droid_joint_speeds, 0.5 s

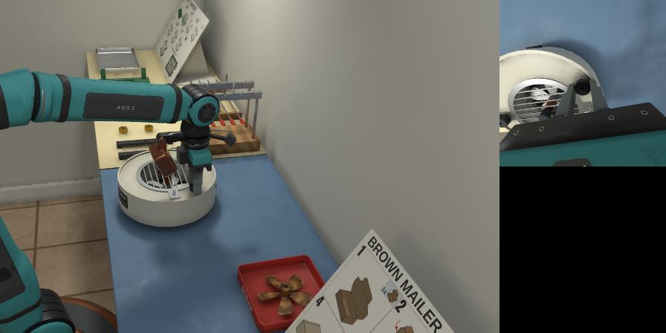R joints -37 -16 121 0 75 -166, 400 258 104, 0 0 -100, 40 -92 0, 27. Camera 504 -803 837, 2 85 -53, 100 2 8

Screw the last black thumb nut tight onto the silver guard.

[-0.04, -0.18, 0.04, 0.00, 0.14, 0.01, 0.84]
